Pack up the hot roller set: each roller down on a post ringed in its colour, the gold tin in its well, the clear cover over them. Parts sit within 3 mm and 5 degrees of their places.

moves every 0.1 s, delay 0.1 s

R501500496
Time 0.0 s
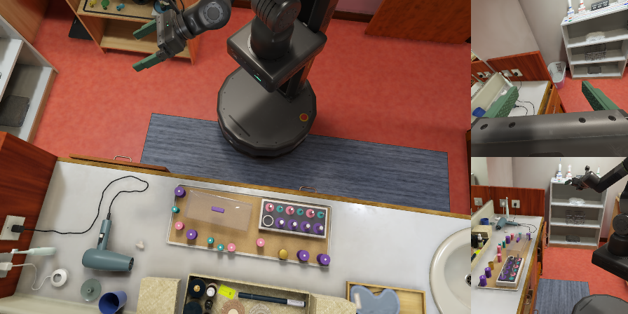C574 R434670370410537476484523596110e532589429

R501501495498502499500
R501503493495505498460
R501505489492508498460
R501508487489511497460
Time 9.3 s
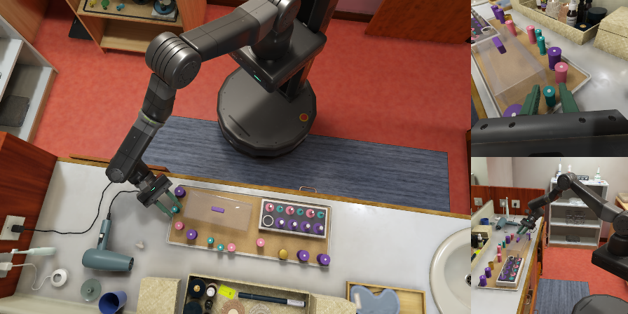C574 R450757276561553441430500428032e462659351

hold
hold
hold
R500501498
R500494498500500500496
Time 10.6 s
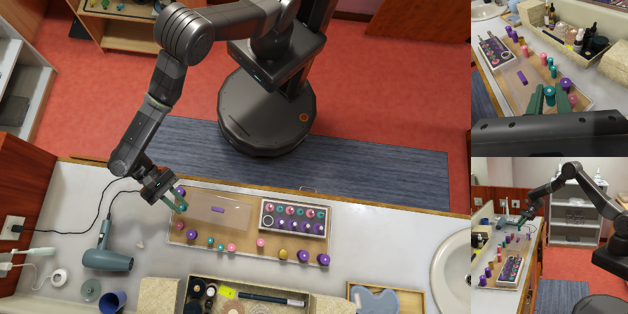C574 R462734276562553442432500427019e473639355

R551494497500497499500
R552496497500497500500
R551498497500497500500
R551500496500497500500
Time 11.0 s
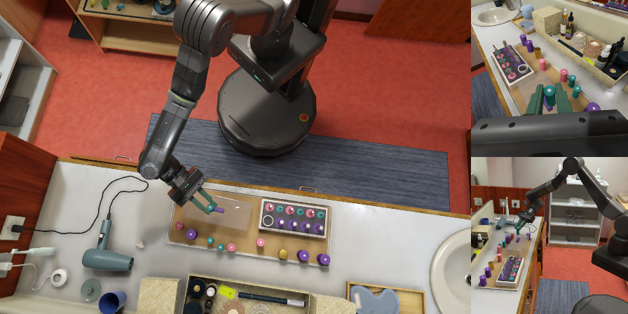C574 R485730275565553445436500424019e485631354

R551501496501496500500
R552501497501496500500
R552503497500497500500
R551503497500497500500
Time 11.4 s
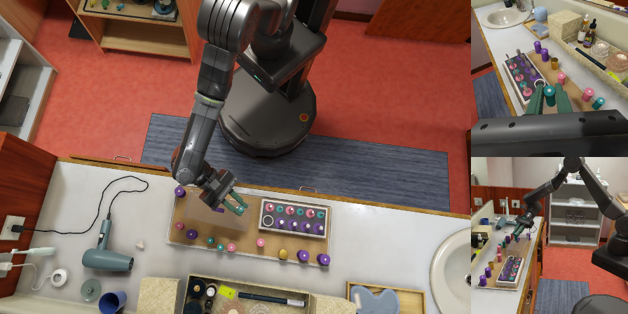C574 R508730275567553449440500420019e497626352

R551504497500496499500
R552505497500496499500
R551505496500497500500
R551505497500497500500
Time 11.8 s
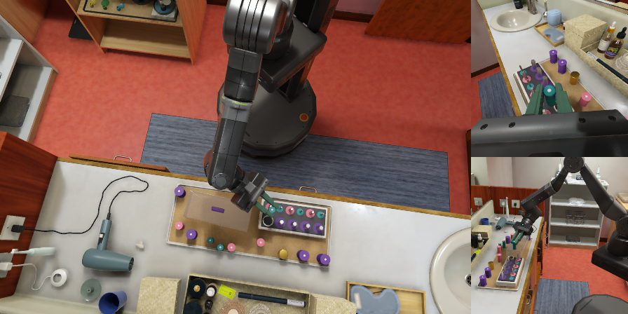C574 R532731274570553452444500417019e509624350

R551506497500497500500
R551507497500497500500
R550508497500497500500
R544508497500497500500
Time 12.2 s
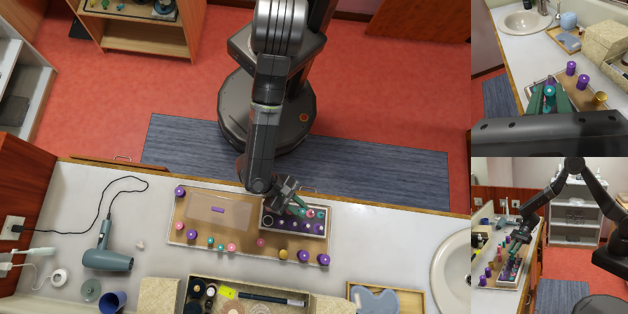C574 R555733274572553455447500415019e521624347

R535507497500497500500
R524507498
R515506498
R507503498
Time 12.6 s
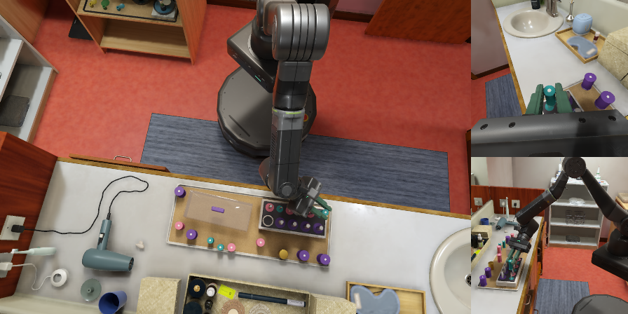C574 R571736273574553458451500413019e530626345

R502502498
hold
hold
R500505499
R500508500
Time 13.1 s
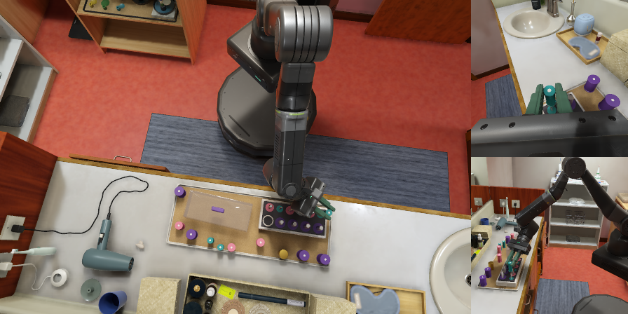C574 R573736273574553458451500413019e531627345

R500511499
R499512498
R499513498
R500515499
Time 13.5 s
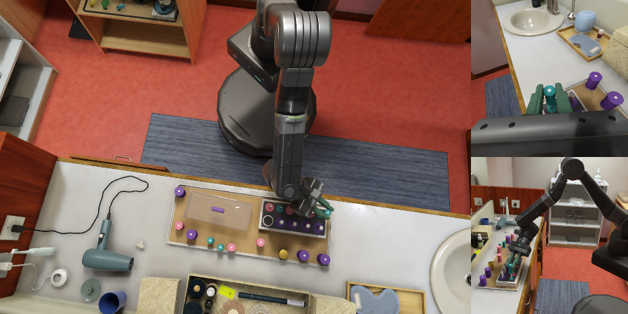C574 R573740274574553458451500413019e531629343

R500518499
R500518498
R500513498
R500508499501500500510
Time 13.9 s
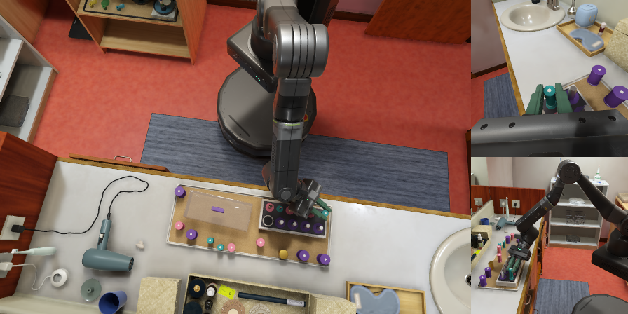C574 R573746274574553458451500413019e530633339

R500504499501500500507
R500503498
hold
hold
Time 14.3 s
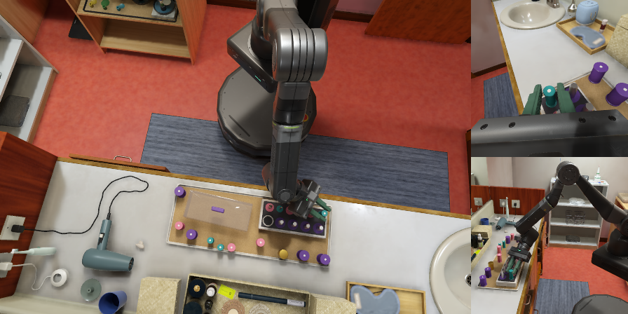C574 R573748274574553458451500413029e530635338

hold
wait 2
R500496499
R500489498
R498480495
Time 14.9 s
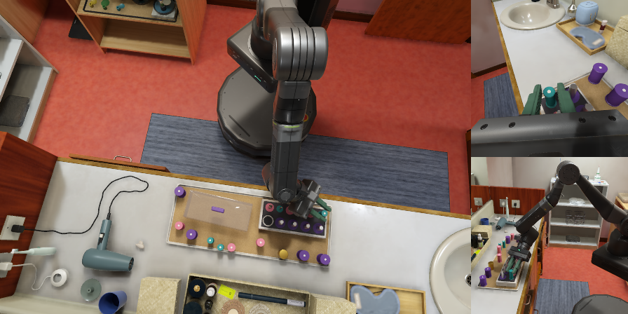C574 R573746274574553458451500413026e530634339

R495475489500500500517
R489479476
R483489464
R480502459
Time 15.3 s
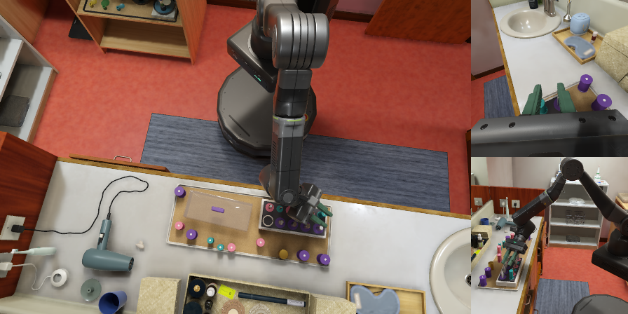C574 R569736267574553458451500413030e530629342

R481512459
R482518460
R482522463500500499500
R485524470
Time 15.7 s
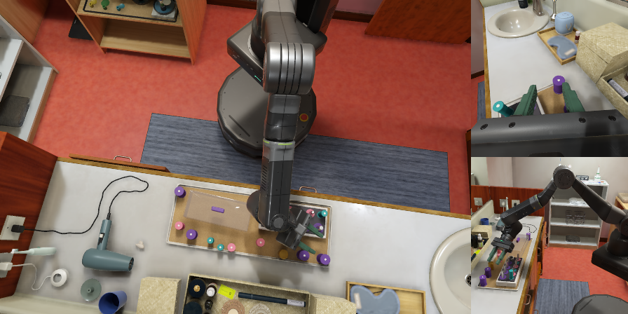C574 R561741249574553459451500413043e526640335

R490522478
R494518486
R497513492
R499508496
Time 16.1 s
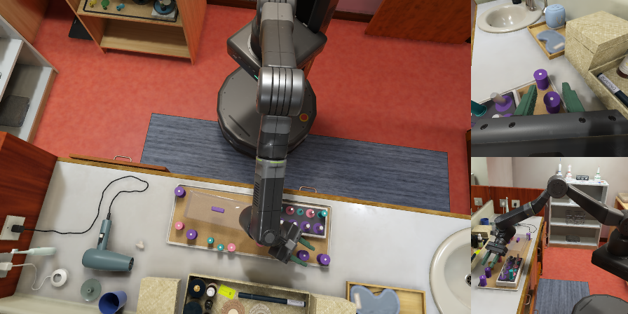C574 R557749241574553459451501413043e523653328

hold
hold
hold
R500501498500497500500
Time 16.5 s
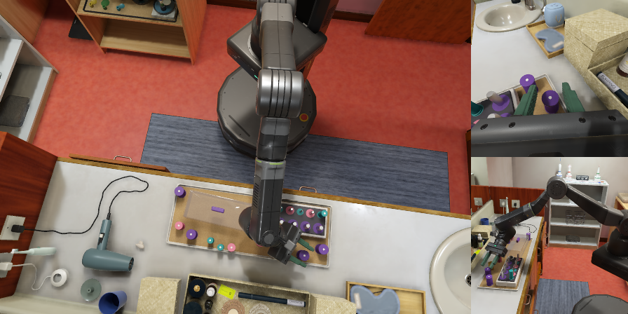C574 R557750241574553459451501413043e523654328

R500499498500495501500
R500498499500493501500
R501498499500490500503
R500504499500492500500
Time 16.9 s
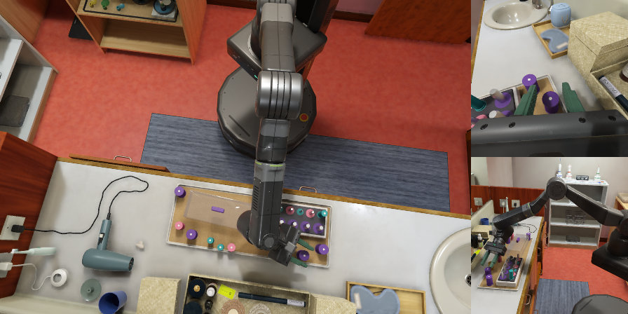C574 R557749241577553465459500409043e523655327

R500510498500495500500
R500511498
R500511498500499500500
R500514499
